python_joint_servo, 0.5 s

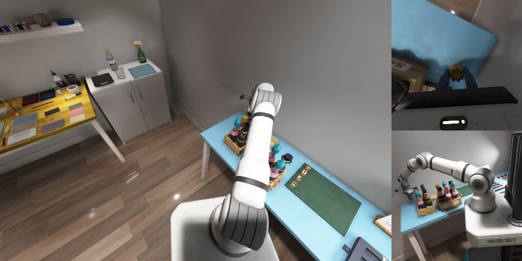R joints 29 68 52 0 60 -83, 697 -349 50, 0 0 -100, 82 -58 0, 33. Torso joints 496. Base. Head -8 49. Camera 2 139 765, 65 -9 -75, -14 -99 0
arm.servo_j([0.501, 1.182, 0.903, -0.003, 1.054, -1.456])
arm.gripper.move(0.033)
torso.move(0.496)
base.move(0.000, 0.000, 0.000)
head.move(-0.140, 0.849)

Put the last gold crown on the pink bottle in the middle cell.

arm.servo_j([0.596, 0.866, 1.283, -0.004, 0.988, -1.578])
